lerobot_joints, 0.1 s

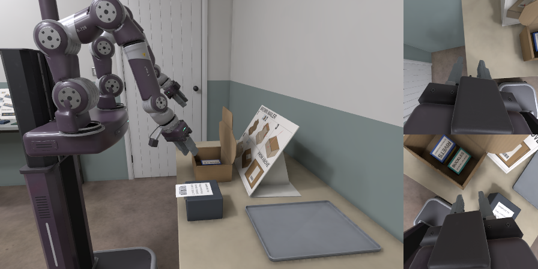R joints 0 -9 63 110 -39 -20 -6, 402 -142 155, 51 21 -83, 67 -71 23, 36. L joints 27 -5 29 132 -30 -20 -16, 408 319 263, 67 14 -73, -23 -90 -38, 36. Torso joints 747. Base. Camera 346 -927 459, 12 95 -29, 99 -13 0
{"right_j1.pos": 0.2, "right_j2.pos": -9.4, "right_j3.pos": 63.1, "right_j4.pos": 110.4, "right_j5.pos": -39.4, "right_j6.pos": -19.6, "right_j7.pos": -5.8, "right_grip.pos": 38, "left_j1.pos": 26.6, "left_j2.pos": -5.0, "left_j3.pos": 28.7, "left_j4.pos": 132.3, "left_j5.pos": -30.4, "left_j6.pos": -20.4, "left_j7.pos": -16.1, "left_grip.pos": 38, "t1.pos": 746.6, "forward.pos": 0.0, "left.pos": 0.0, "turn_left.pos": 0.0}

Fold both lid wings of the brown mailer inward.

{"right_j1.pos": 6.5, "right_j2.pos": 4.9, "right_j3.pos": 45.8, "right_j4.pos": 115.1, "right_j5.pos": -56.5, "right_j6.pos": -24.2, "right_j7.pos": 0.9, "right_grip.pos": 38, "left_j1.pos": 26.8, "left_j2.pos": -1.2, "left_j3.pos": 29.5, "left_j4.pos": 127.1, "left_j5.pos": -52.8, "left_j6.pos": -21.9, "left_j7.pos": 0.3, "left_grip.pos": 38, "t1.pos": 745.8, "forward.pos": 0.0, "left.pos": 0.2, "turn_left.pos": 0.0}
